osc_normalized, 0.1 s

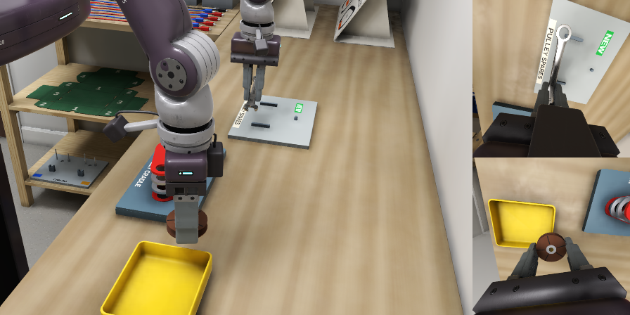R 505 -201 85, 0 1 -100, -38 92 1, 53. L 463 246 80, -1 1 -100, 98 18 0, 13. Base. Camera 725 -704 517, -25 82 -52, 95 32 4

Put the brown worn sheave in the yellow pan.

[-0.017, -0.103, -0.002, 0.000, 0.000, 0.000, 0.08, -0.073, -0.107, 0.042, 0.000, 0.002, 0.067, 1.00, 0.000, 0.000, 0.000]
